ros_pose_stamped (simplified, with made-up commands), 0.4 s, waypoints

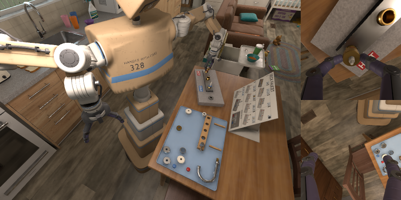R 296 -336 1163, 0 0 -100, 0 100 0, 126, tips 0 -74 146, 0 74 147. L 40 674 856, 0 0 -100, 5 -100 0, 30, tips 0 25 145, 0 -22 145. Base. Camera 633 -340 1663, -55 36 -76, 57 82 -2
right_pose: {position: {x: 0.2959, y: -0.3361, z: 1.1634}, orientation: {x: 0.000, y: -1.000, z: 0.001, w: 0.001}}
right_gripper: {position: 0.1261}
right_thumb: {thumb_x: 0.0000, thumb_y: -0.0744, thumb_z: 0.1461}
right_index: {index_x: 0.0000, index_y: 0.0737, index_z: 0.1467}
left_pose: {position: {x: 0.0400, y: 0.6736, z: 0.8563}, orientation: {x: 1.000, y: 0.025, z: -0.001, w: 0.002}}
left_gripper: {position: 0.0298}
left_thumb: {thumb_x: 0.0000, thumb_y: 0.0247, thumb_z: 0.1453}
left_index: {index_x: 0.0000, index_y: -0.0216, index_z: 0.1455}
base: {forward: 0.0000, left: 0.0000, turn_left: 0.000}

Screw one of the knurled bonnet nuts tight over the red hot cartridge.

right_pose: {position: {x: 0.2958, y: -0.3368, z: 1.1632}, orientation: {x: 0.000, y: -1.000, z: 0.001, w: 0.000}}
right_index: {index_x: 0.0000, index_y: 0.0736, index_z: 0.1468}
left_pose: {position: {x: 0.0400, y: 0.6736, z: 0.8463}, orientation: {x: 1.000, y: 0.022, z: 0.000, w: 0.002}}
left_gripper: {position: 0.0156}
left_thumb: {thumb_x: 0.0000, thumb_y: 0.0080, thumb_z: 0.1394}
left_index: {index_x: 0.0000, index_y: 0.0020, index_z: 0.1365}
base: {forward: -0.0001, left: 0.0002, turn_left: 0.001}
